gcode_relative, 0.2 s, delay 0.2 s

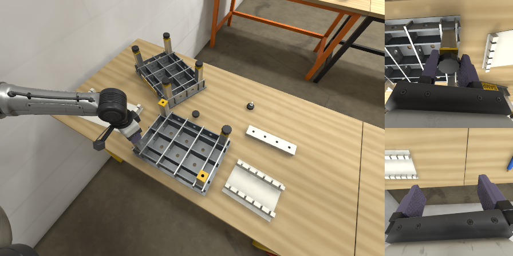R 481 -450 310, 0 0 -100, 0 -100 0, 94. L 395 338 164, 0 0 -100, 34 94 0, 36. Base. Head 23 60. Camera 221 26 705, 46 19 -87, 39 -92 0

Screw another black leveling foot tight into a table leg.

T2 G91 G1 X0.0 Y0.0 Z0.0 A-0.1 B0.2 C-1.4 S51.4
